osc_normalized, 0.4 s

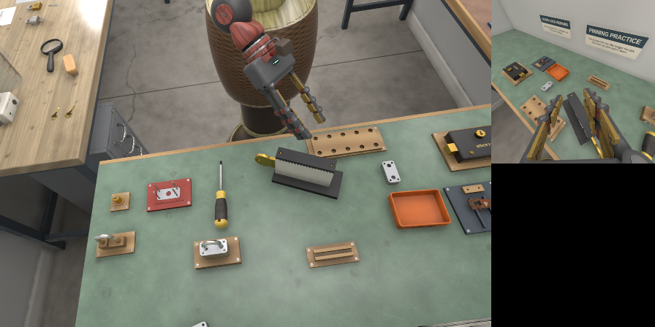R 521 21 213, 61 46 -65, 61 -80 0, 46. Base. Camera 902 -130 753, -50 0 -87, 15 98 -9

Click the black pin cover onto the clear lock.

done
